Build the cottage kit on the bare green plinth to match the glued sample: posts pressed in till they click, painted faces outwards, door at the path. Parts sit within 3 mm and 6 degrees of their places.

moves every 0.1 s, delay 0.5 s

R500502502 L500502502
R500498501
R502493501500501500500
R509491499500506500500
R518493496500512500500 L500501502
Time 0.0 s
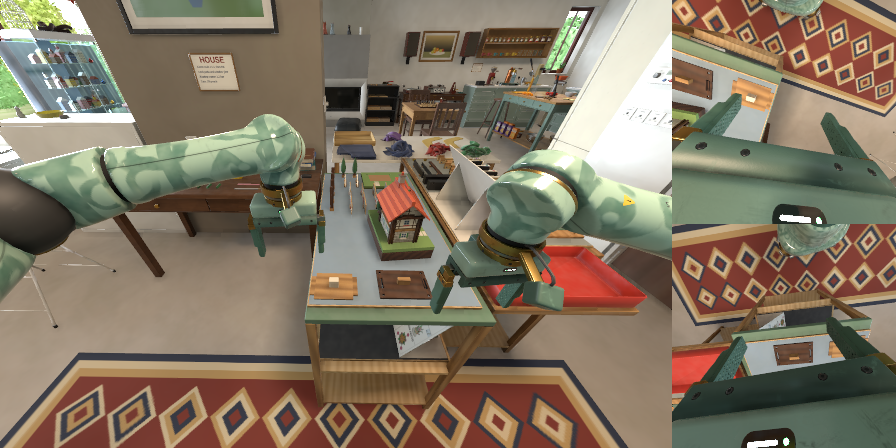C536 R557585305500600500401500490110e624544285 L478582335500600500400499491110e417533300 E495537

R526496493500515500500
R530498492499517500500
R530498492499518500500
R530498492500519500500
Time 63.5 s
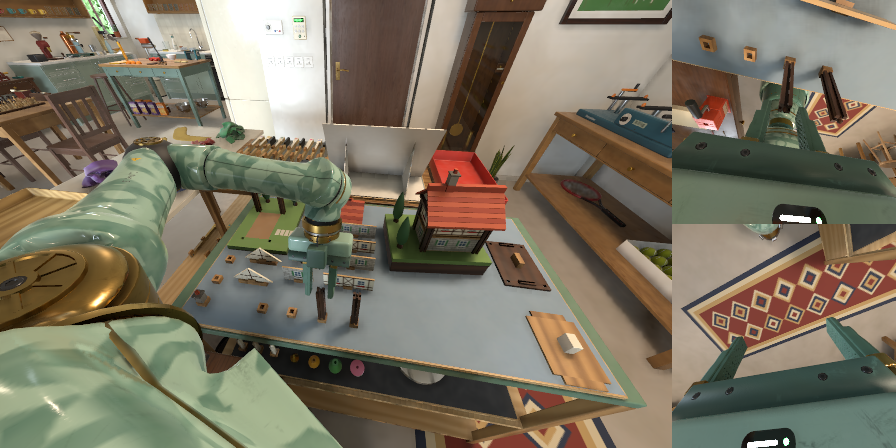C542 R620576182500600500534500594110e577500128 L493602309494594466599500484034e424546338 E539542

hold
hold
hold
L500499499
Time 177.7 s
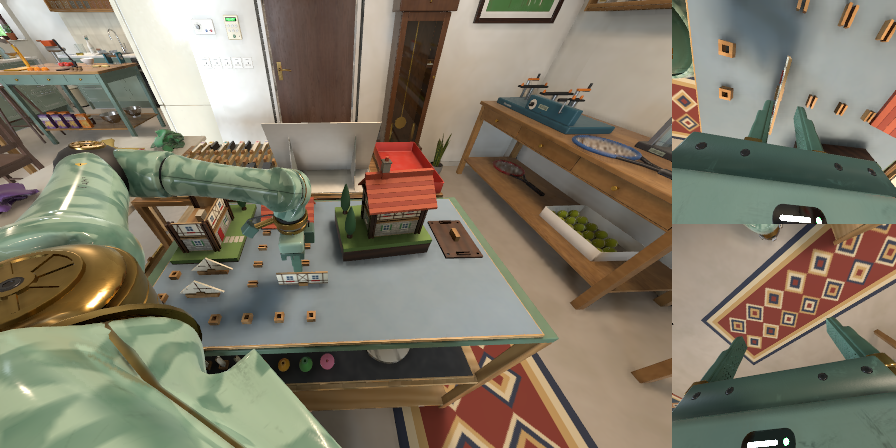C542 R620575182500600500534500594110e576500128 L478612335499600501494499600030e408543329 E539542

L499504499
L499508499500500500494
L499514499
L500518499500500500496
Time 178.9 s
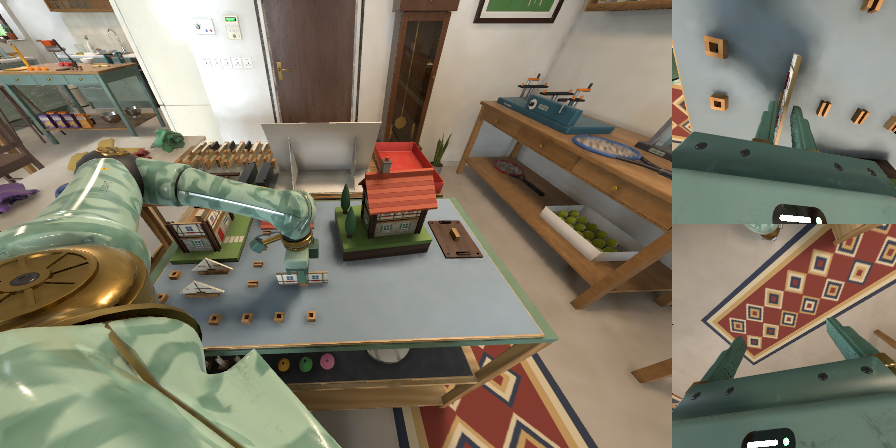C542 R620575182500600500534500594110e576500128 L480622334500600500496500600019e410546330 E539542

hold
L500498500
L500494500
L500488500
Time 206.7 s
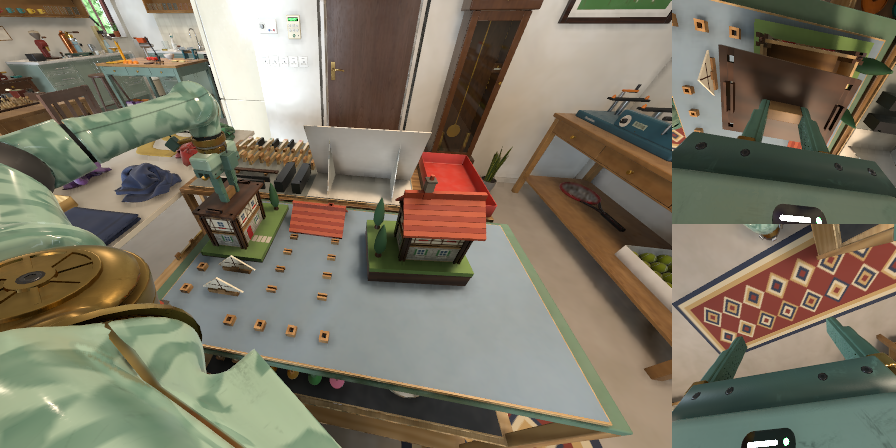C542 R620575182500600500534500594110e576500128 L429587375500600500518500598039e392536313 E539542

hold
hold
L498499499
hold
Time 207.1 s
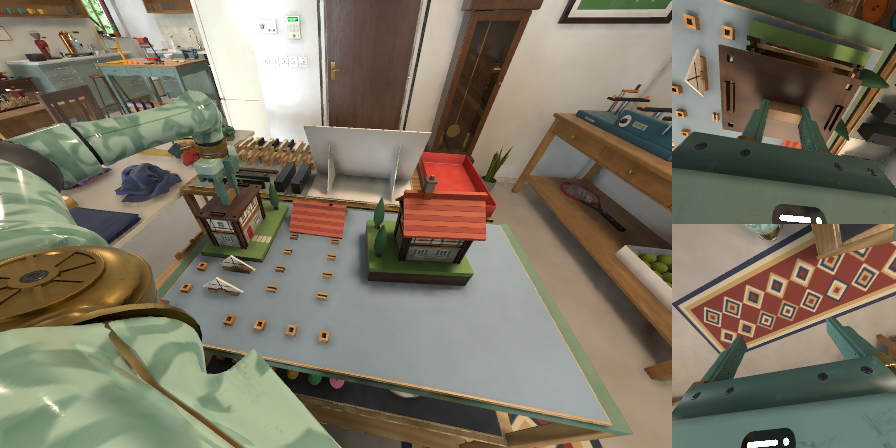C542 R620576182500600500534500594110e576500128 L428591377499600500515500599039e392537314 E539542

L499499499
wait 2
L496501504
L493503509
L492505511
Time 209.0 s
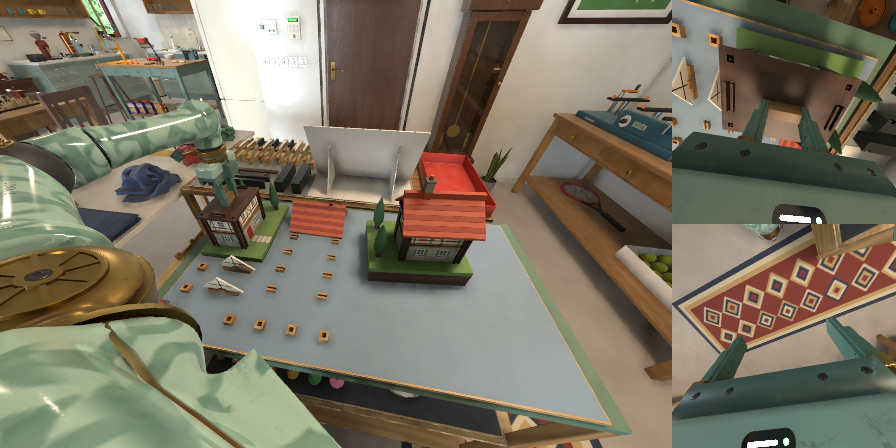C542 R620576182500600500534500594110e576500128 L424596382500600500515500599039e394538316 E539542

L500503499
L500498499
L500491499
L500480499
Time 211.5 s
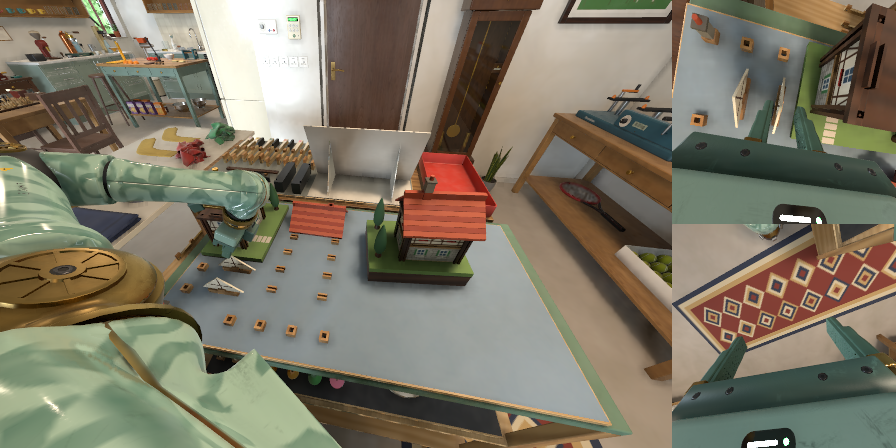C542 R620576182500600500534500594110e576500128 L432610345455589508516500599030e393538315 E539542

L499506499499500501500
L499513498499500501493
L500520498499500500500
L500524499500500500491
L500522499500500500500
L500516499
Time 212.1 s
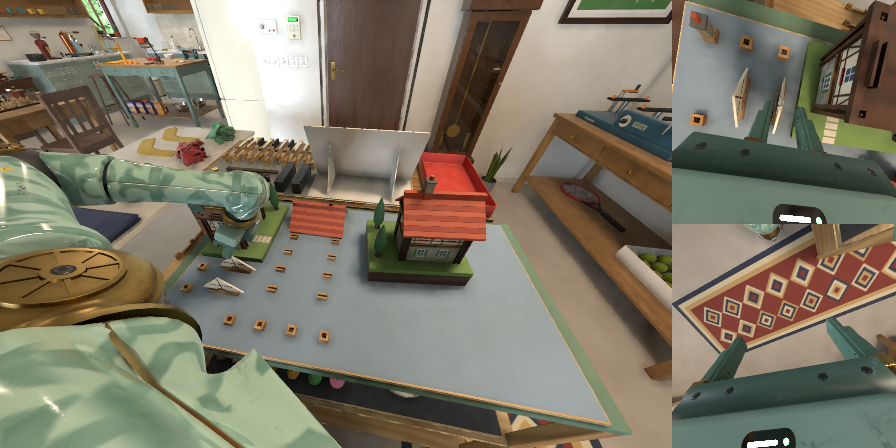C542 R620576182500600500534500594110e576500128 L432610345456589508517499599030e393538315 E539542

L500508500
hold
hold
L499500500500500500480
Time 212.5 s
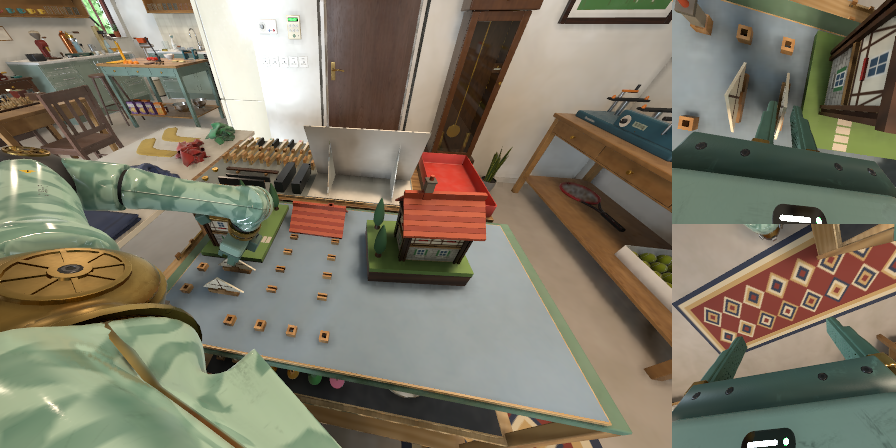C542 R620576182500600500534500594110e576500128 L432619345455589507516501599020e395540317 E539542

hold
hold
L500499499
hold
L500496500
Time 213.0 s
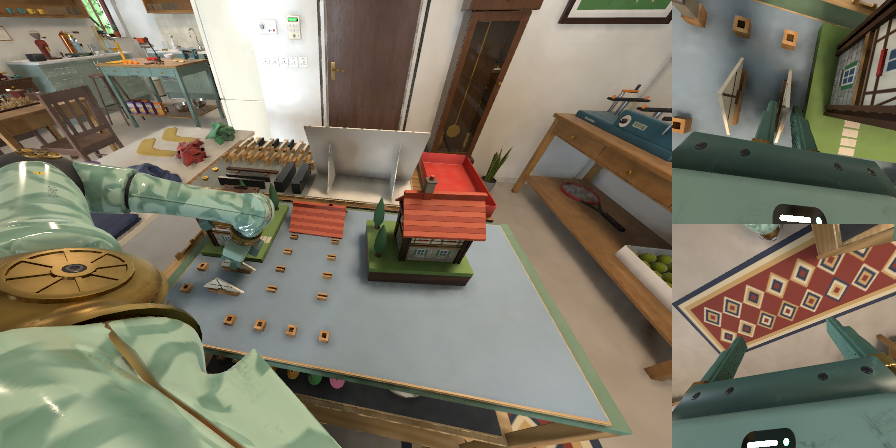C542 R620576182500600500534500594110e576500128 L432622345455589507516501599020e396542318 E539542

L500491500
L500484500
L500479500
L500482500
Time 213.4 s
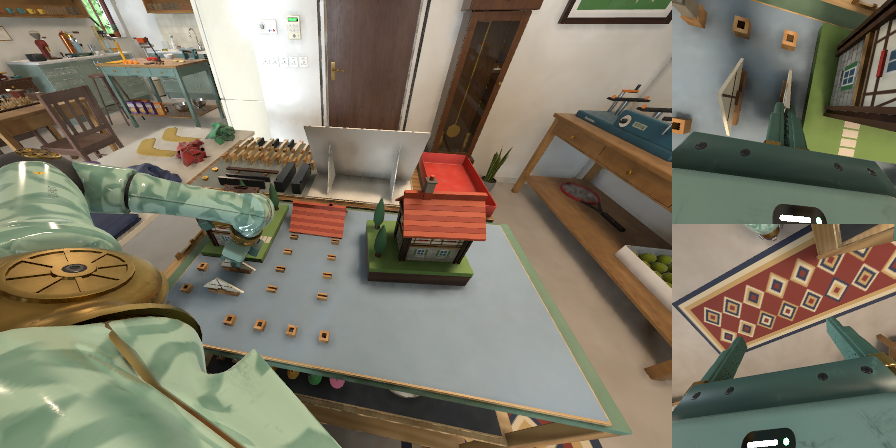C542 R620576182500600500534500594110e576500128 L432622345455589507516501599003e396542318 E539542

L500488500
hold
hold
hold
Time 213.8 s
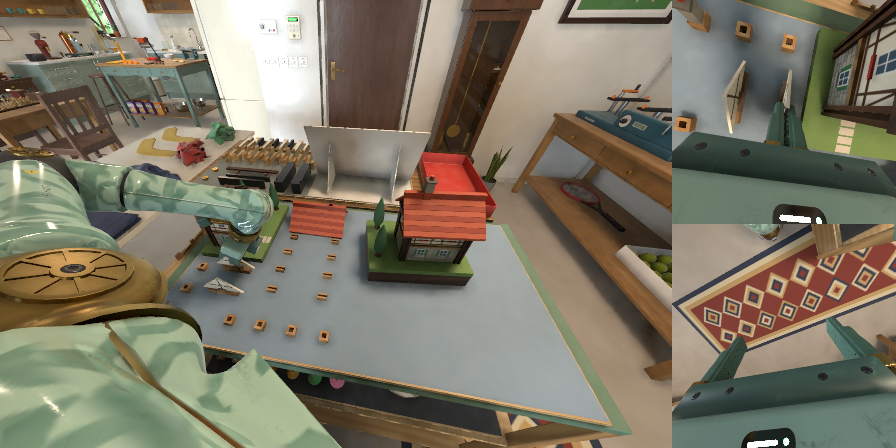C542 R620576182500600500534500594110e576500128 L432619345455589507517501599003e395540317 E539542

hold
hold
hold
hold
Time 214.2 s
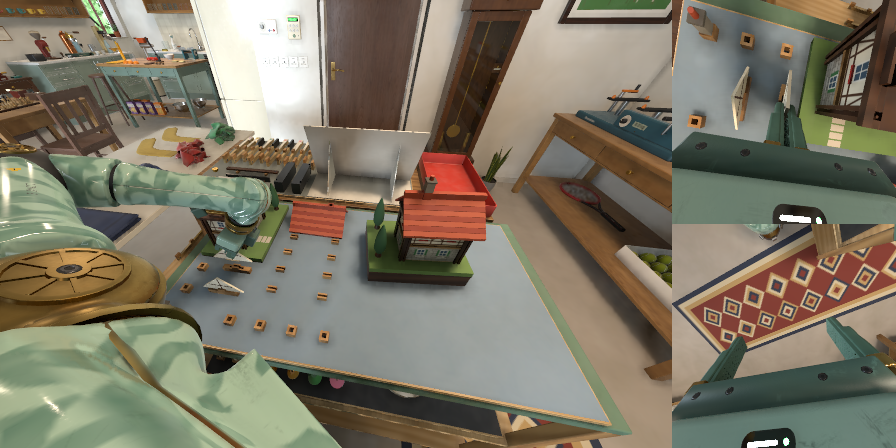C542 R620576182500600500534500594110e576500128 L432613345455589507517501599003e394539316 E539542

L499494500
L499486500
L500473500
L500462501e494496493
L499456507
L498455515
L497463519
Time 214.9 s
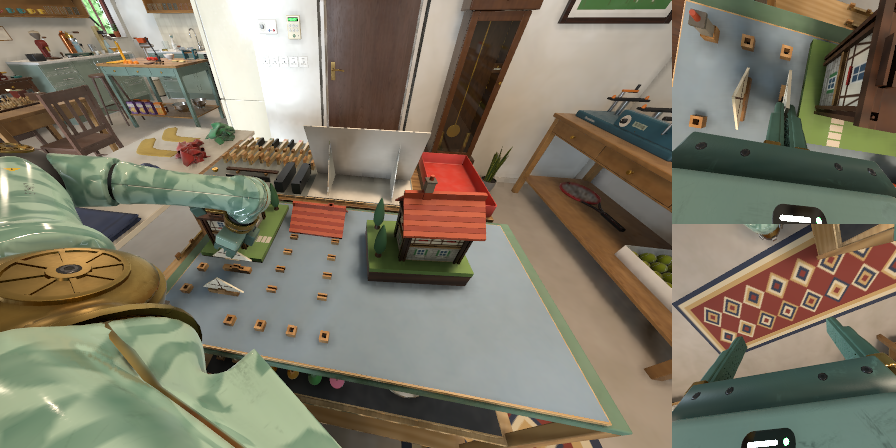C542 R620576182500600500534500594110e576500128 L432611345455589507516501599003e394539315 E539542

L498474520
L499486515
L499492511
L498491513
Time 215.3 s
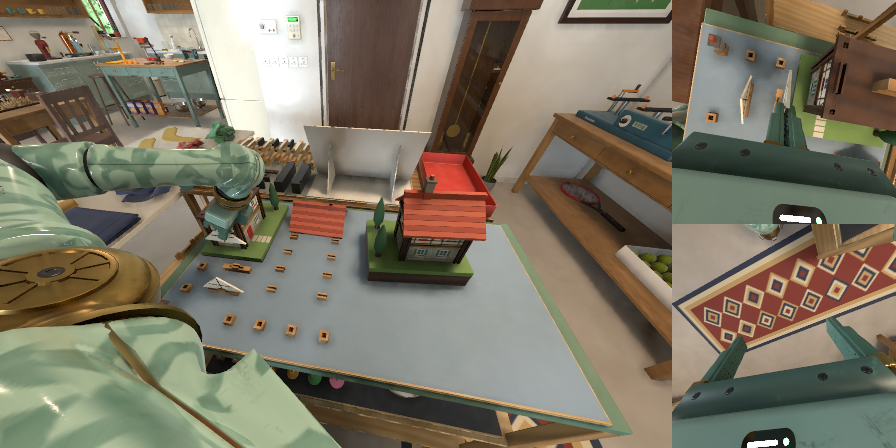C542 R620576182500600500534500594110e576500128 L432595347455589507517501599003e391536312 E539542

L498488521501499499500
L497487533
L496487544
L496491550
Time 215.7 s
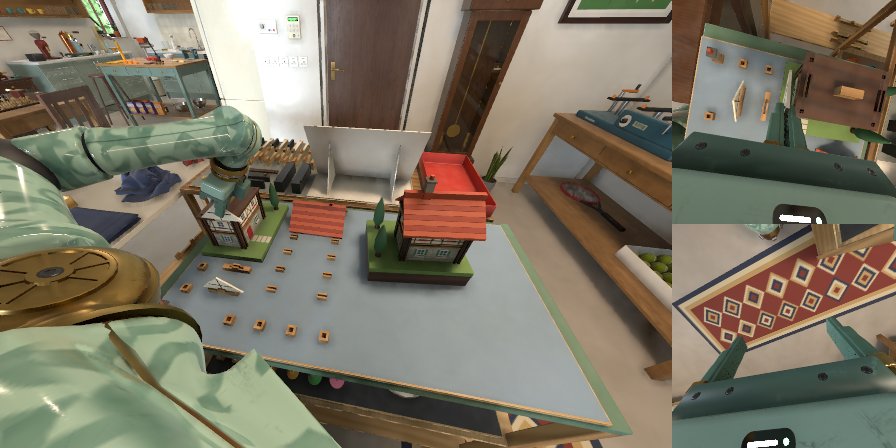C542 R620575182500600500534500594110e576500128 L431585354455589506516501599003e393536314 E539542

L496496553501500501500
L496499553
L496501551502500500500e530509522
L496508541502500500500e526509517
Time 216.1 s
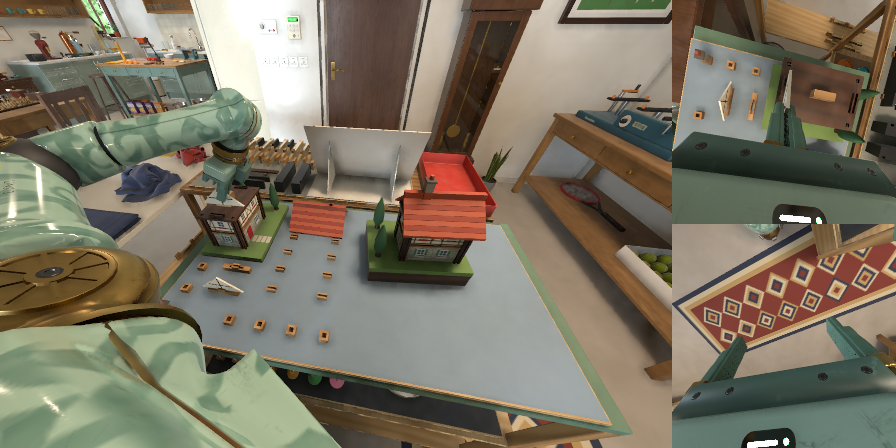C542 R620576182500600500534500594110e576500128 L430580365456589506515501599003e396537318 E539542

L497515529e519510511
L498518515
L500514506
L500508502
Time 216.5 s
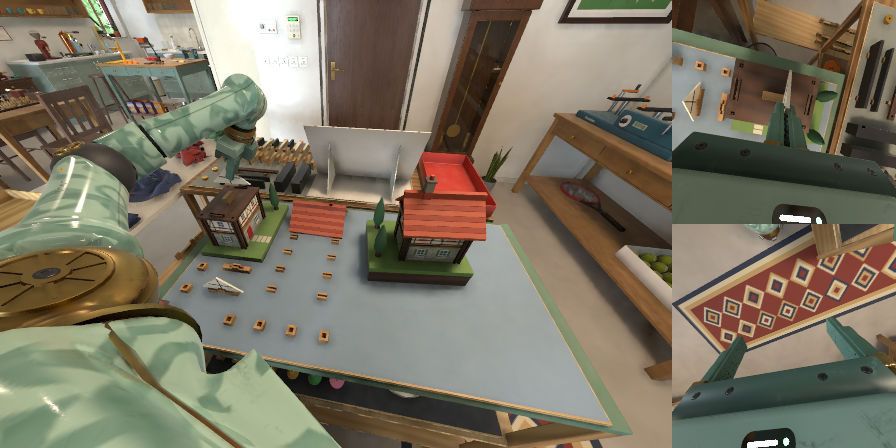C542 R620575182500600500534500594110e576500128 L428579388456590505514502599003e407543328 E539542

hold
hold
hold
L500502500
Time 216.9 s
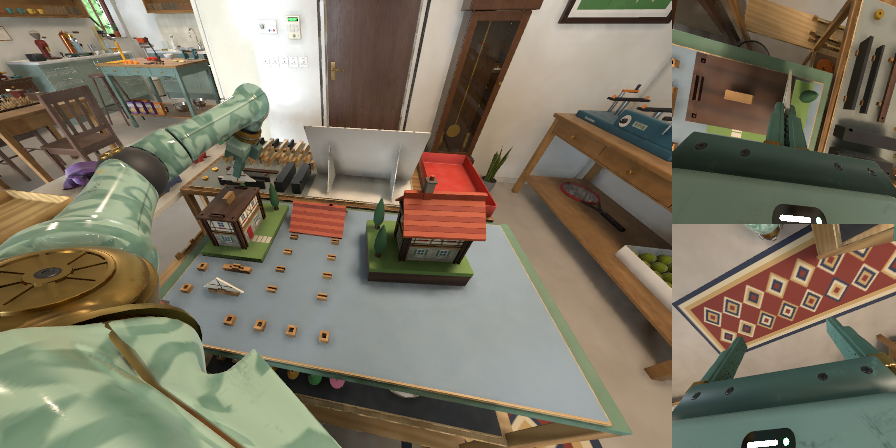C542 R620576182500600500534500594110e576500128 L427585398456589506514500599003e415547333 E539542

L499505500
L499506500
L499506500
L500506499
L500506499
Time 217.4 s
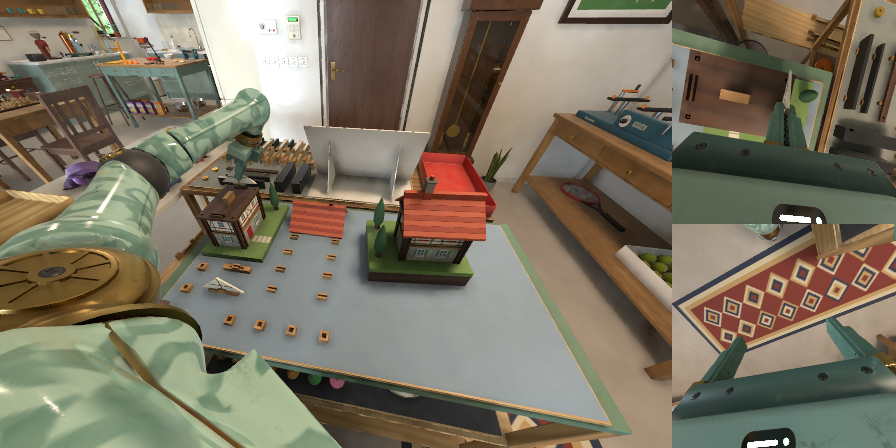C542 R620576182500600500534500594110e576500128 L427587399456589507515500599003e415548333 E539542

L500506500
L500505500
hold
hold
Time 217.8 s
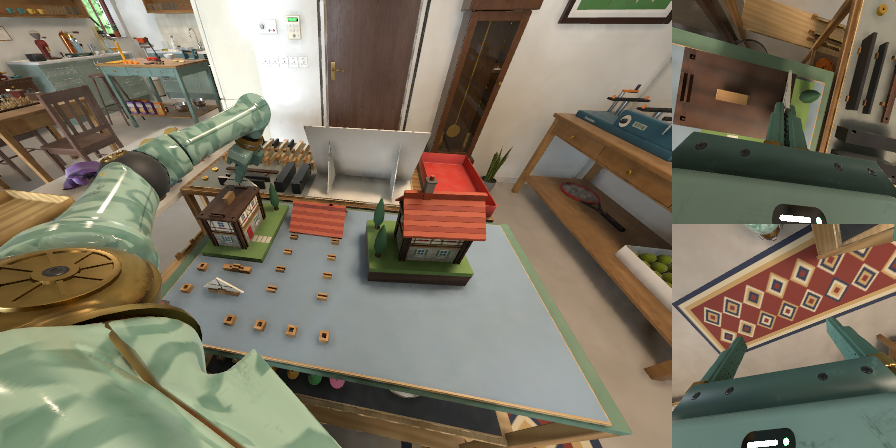C542 R620576182500600500534500594110e576500128 L427590399455589507515500599003e415549333 E539542

hold
L500500500500500500514
L500500500500500500513
hold
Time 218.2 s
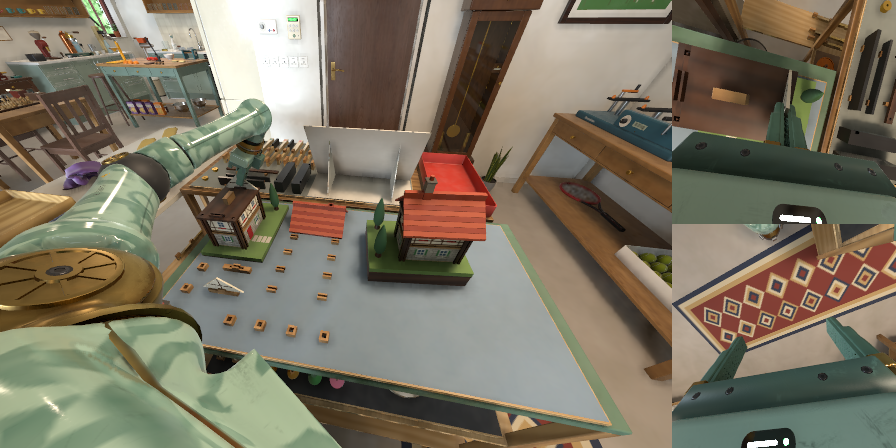C542 R620576182500600500534500594110e576500128 L427592399455589507515500599003e415549333 E539542

hold
L500497500
L500492500
L500483499
L499474499
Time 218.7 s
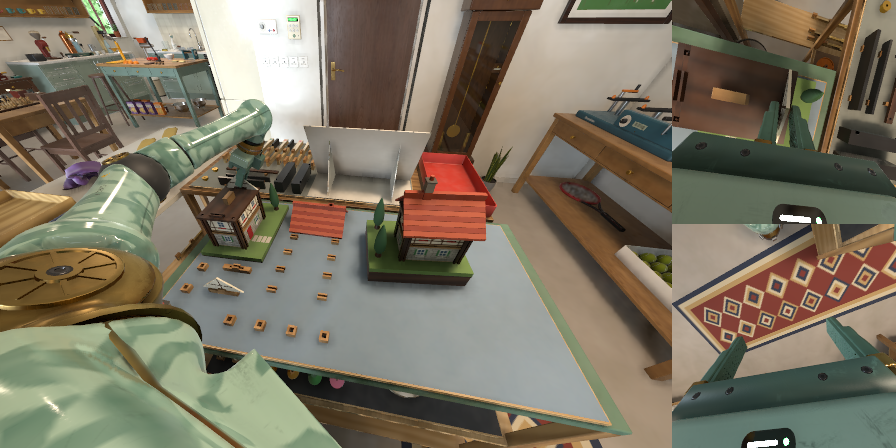C542 R620576182500600500534500594110e576500128 L427592399455589507515500599016e415549333 E539542

L500474495500500499505
L500483487499500498500
L500492476499500496506
L500499464499500493500
L500504455498500491504
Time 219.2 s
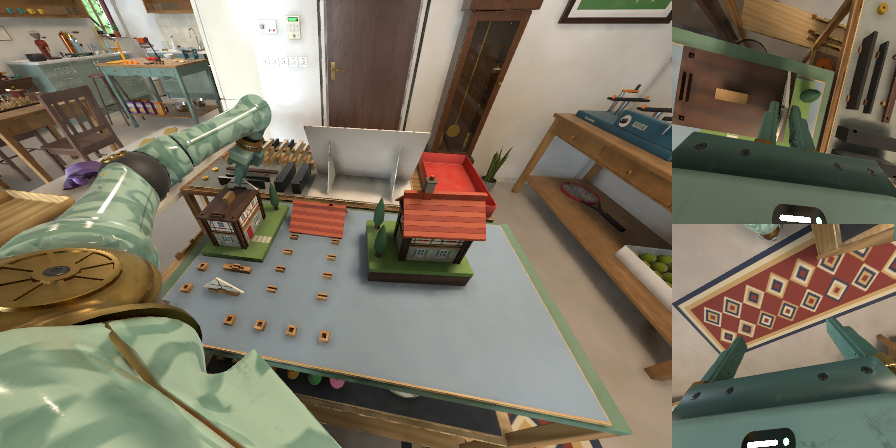C542 R620576182500600500534500594110e576500128 L427588399455589507515500599016e415548333 E539542

L500506449498500490500
L500508448498500490503
L501511448497500490500
L501515449497500490500e473482462
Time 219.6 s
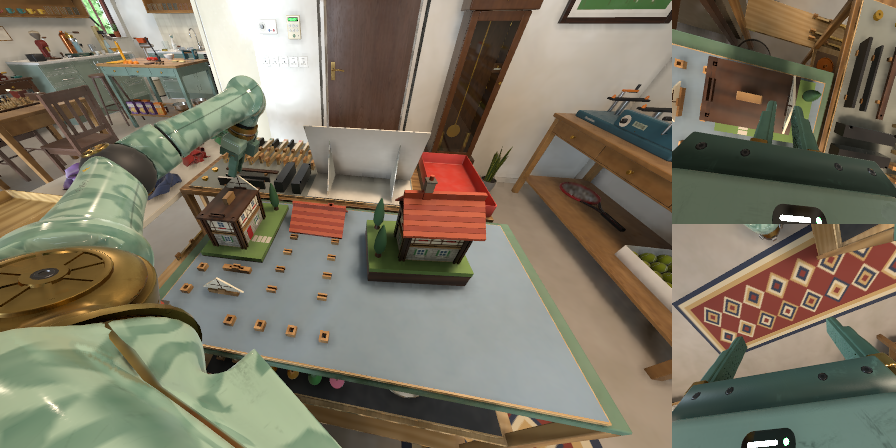C542 R620576182500600500534500594110e576500128 L427581393458591507515499599022e410544330 E539542

L501518450497501490500e476486461
L501521452497501490500e479488461
L501523453497500490500e482491462
L501525453498500490504e485495462
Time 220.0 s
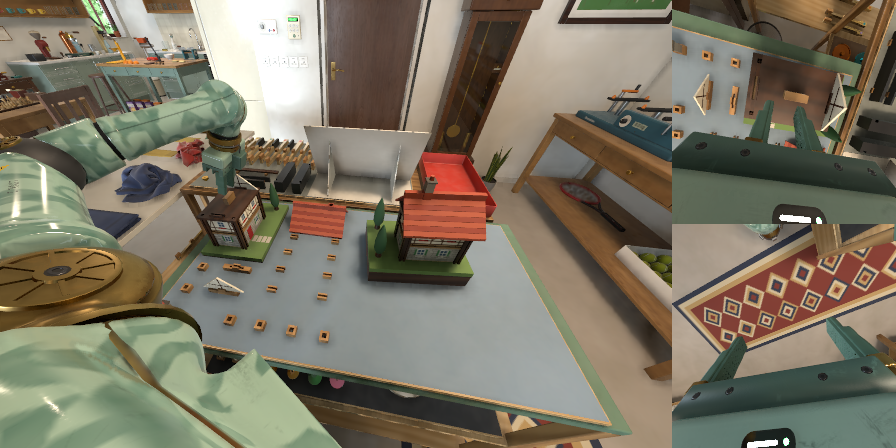C542 R620576182500600500534500594110e576500128 L427583373470595506516498599029e395536317 E539542

L501527454498500491500e487498463
L501528460498501492500e490501468
L500530470498501494497e494504478
L500527482499500496500e497505489
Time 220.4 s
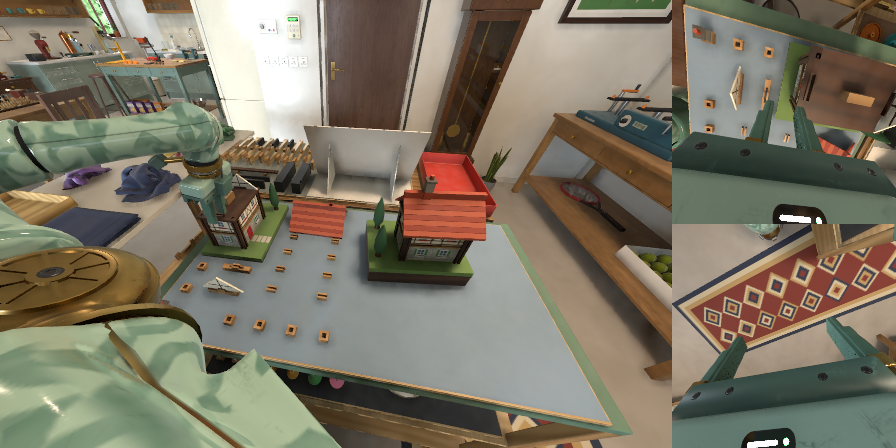C542 R620576182500600500534500594110e576500128 L428590352484599504516499599029e384529300 E539542

L500520492e499505498
L500511498
L500504500
hold
